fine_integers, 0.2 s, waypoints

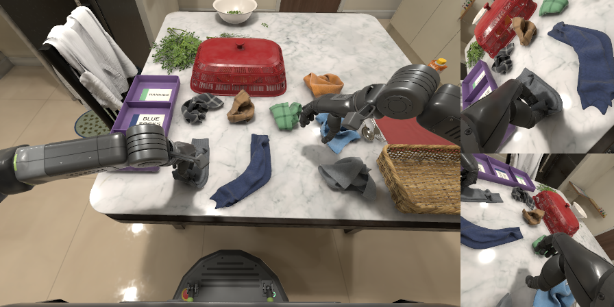R 464 -232 133, 0 0 -100, 82 57 0, 57, tips 15 11 124, 21 82 125, 4 83 125, -13 83 122, -27 85 109. L 382 124 36, -21 5 -98, -94 28 21, 2, tips 14 -39 123, 16 -57 126, 3 -55 125, -13 -50 122, -28 -52 109. Base. Head 0 52. Camera 107 -1 561, 55 0 -84, 0 -100 0
46355,-23159,13255,14503,27846,4,5651,1458,1076,12437,2126,8175,12543,405,8279,12522,-1251,8285,12157,-2741,8459,10916,38210,12387,3551,17966,-23998,-2532,243,1449,-3881,12313,1583,-5749,12550,316,-5498,12458,-1271,-5023,12183,-2759,-5151,10946,0,0,0,8,9063

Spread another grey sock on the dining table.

46337,-23154,13214,14505,27858,6,5613,1463,1088,12439,2123,8192,12544,406,8297,12526,-1248,8304,12158,-2780,8426,10913,38653,12173,3931,17649,-22738,-4131,10,1863,-6787,10905,1930,-3763,11753,418,-4700,12080,-1265,-4986,12170,-2751,-5124,10944,-20,21,1,-15,9043
